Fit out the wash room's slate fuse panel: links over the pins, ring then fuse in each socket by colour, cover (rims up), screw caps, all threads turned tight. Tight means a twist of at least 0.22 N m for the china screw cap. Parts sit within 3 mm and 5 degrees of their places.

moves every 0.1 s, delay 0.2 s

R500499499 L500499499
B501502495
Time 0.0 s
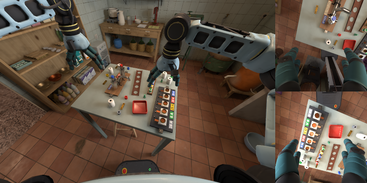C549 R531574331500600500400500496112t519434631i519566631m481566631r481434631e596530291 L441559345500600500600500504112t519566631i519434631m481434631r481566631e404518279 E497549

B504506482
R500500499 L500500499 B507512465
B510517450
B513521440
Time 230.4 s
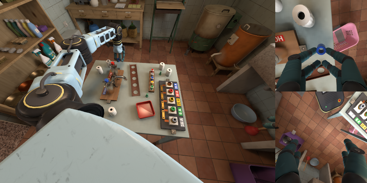C557 R615571254500600500446500584112t519434631i519566631m481566631r481434631e617539181 L466619407500600500526500597018t519518631i519483631m481492628r481510628e439555335 E535557

L502498497i500511496m500501500
L507496494r500499500
L515492489500500499500
L525487483m500501500r500499500
L535481477499500498500t500493498i500512496
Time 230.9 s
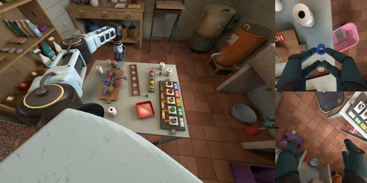C557 R615571254500600500446500584112t519434631i519566631m481566631r481434631e617539181 L468618405500600500526500597018t519518631i519483631m481493628r481509628e438555335 E535557

L543477471499500497500
L548476468499500496500
L551477466498500496500
L552480466498500496500t500494498i500510496
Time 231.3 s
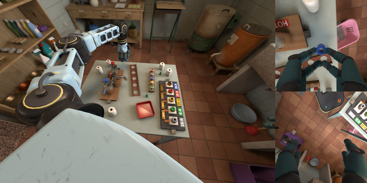C557 R615571254500600500446500584112t519434631i519566631m481566631r481434631e617539181 L480612398503600500526499597018t519518631i519483631m481493628r481508628e435553335 E535557

L553485465e514495504
L554491465499500497500m500499500r500501500
L555495464498500496500i500510497
L555498464498500496500r500499500
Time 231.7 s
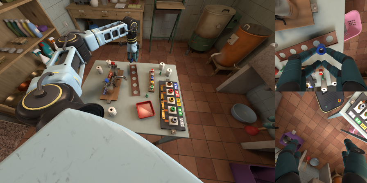C557 R615571254500600500446500584112t519434631i519566631m481566631r481434631e617539181 L499606386506600499526499597018t519518631i519483631m481493628r481508628e439551336 E535557

L555499464498500496500t500493498i500511496m500501499
L555500464499500496500i500512496
L554502465499500496500
L553506465499500496500m500501500
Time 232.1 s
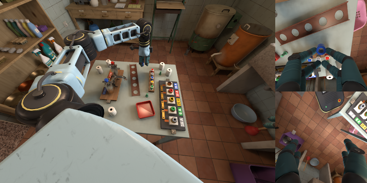C557 R615571254500600500446500584112t519434631i519566631m481566631r481434631e617539181 L521605373511599497525500597018t519517631i519483631m481493627r481508628e448552337 E535557

L553510465499501496500
L553514465499500496500
L552517466499500496500t500494498i500510496m500499500r500501500
L549518468499500496500t500495498
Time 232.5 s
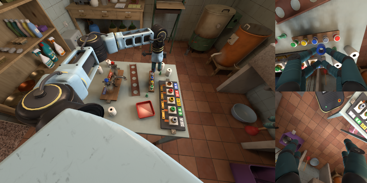C557 R615571254500600500446500584112t519434631i519566631m481566631r481434631e617539181 L538608362514599496526500597018t519518631i519483631m481493628r481508628e460554337 E535557

L544518471499500496500
L535514477t500494498m500501500r500499500
L525510483500500497500t500493498i500511497
L514506489i500511496r500498499
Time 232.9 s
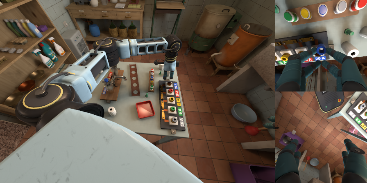C557 R614571254500600500446500584112t519434631i519566631m481566631r481434631e616539181 L555614351518598495526501597018t519518630i519484631m481492628r481509628e472558335 E535557

Lm500501499
L501500498t500493498
hold
hold
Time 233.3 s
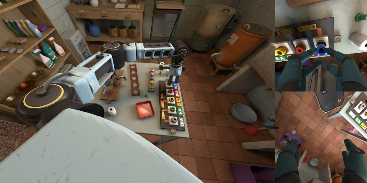C557 R614571254500600500446500584112t519434631i519566631m481566631r481434631e616539181 L561616347520598495526500597018t519518630i519483631m481493627r481508627e475559334 E535557

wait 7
L497500501
hold
hold
hold
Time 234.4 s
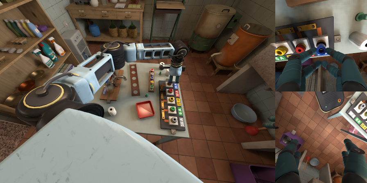C557 R614571254500600500446500584112t519434631i519566631m481566631r481434631e616539181 L561616348520598495526500597018t519518630i519483631m481493627r481508627e474559334 E535557

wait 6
L500500499
L500501499
hold
L499502499
L499502499
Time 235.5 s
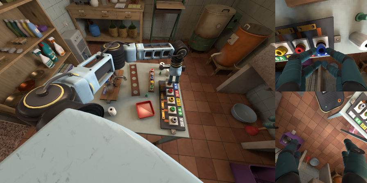C557 R614571254500600500446500584112t519434631i519566631m481566631r481434631e616539181 L561617348520598495526500597018t519518630i519483631m481493627r481508627e475559334 E535557

L498503499
L497503500
L496502500
L497502500
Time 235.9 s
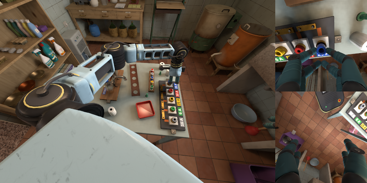C557 R614571254500600500446500584112t519434631i519566631m481566631r481434631e616539181 L561618348520598495526500597018t519518630i519483631m481493627r481508627e475560334 E535557

L498503500500500501500
L501505499502500506500
L503506498503500512500
L504506498504500515500
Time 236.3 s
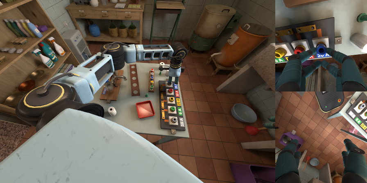C557 R614571254500600500446500584112t519434631i519566631m481566631r481434631e617539181 L561619348518598495526500597018t518518630i519483631m481493627r481508627e476560334 E535557

L503505498504500515500
L501503499503500510500
L500501499502500505500
hold
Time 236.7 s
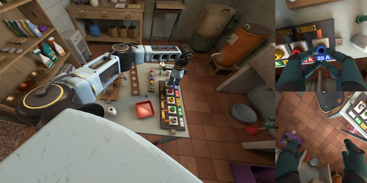C557 R614571254500600500446500584112t519434631i519566631m481566631r481434631e616539181 L561621347502600499526501597018t518518631i519483631m481493627r481508627e486558329 E535557

hold
L498499500
Lt500494498i500508497m500501500
Lt500498499i500503499
